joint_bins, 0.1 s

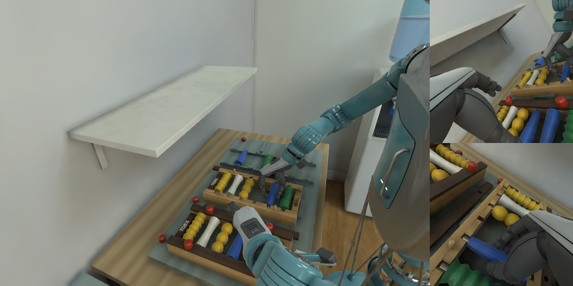R joints 46 19 -71 108 17 -83 82, 423 12 55, -13 24 -96, 99 -2 -14, 20, tips 15 29 124, 22 62 126, 4 64 125. L joints -12 69 5 118 107 -34 -38, 420 283 170, 20 -39 -90, -70 59 -41, 96, tips 15 12 123, 21 -106 124, 4 -106 125. Torso joints 303. Base. Camera 315 623 618, 39 -77 -50, -91 -42 -6

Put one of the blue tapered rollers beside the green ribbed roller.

128 128 128 128 128 128 128 58 128 126 128 128 130 128 128 130 128 128 128 128 128 128 128 128 255 128 128 128 128 128 128 128 128 128 128 128 128 128
